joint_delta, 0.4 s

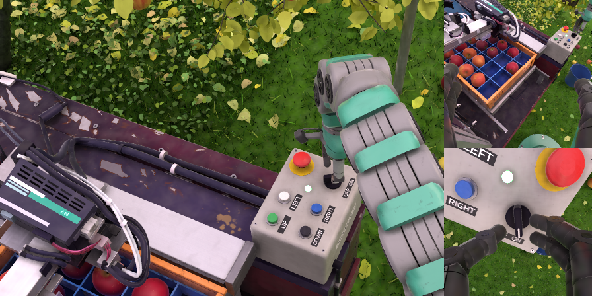R joints 76 14 -15 14 24 26 4, 423 -744 930, 1 1 -100, 45 -89 0, 26, tips 0 -22 146, 12 21 147, -12 21 147. L joints 9 -8 12 31 34 18 19, 418 50 1256, 45 -72 -52, -82 -57 7, 126, tips 0 75 145, 12 -74 147, -12 -74 147. Camera 215 -33 1964, 35 -51 -78, -90 -43 -12

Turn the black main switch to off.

R501500496499495500505501t500500500i500500500m500500500
